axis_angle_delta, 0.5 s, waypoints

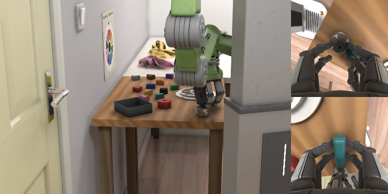R 482 -27 21, -17 11 -98, -55 -84 0, 20, tips 18 -17 146, 18 19 146, -18 19 145, -18 -18 145. L 388 20 52, 0 0 -100, 97 25 0, 39, tips 19 28 147, 18 -27 147, -18 -28 147, -18 27 147. Base. Camera -1298 652 591, 94 -22 -28, -23 -97 -2

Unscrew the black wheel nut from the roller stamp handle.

right position: 0.0 0.0 0.1; rotation: 0.57 0.82 0.03 0.2; gripper: 0.6; thumb: 0.0 3.4 -2.0; index: 0.0 -4.6 -2.9; middle: 0.0 -4.6 -3.2; ring: 0.0 4.5 -3.2
left position: -1.7 0.4 0.1; rotation: 0.00 0.00 -1.00 60.9; gripper: 3.2; thumb: 0.0 -0.6 0.0; index: 0.0 0.5 0.0; middle: 0.0 0.5 0.0; ring: 0.0 -0.5 0.0
base: 0.0 0.0 0.0
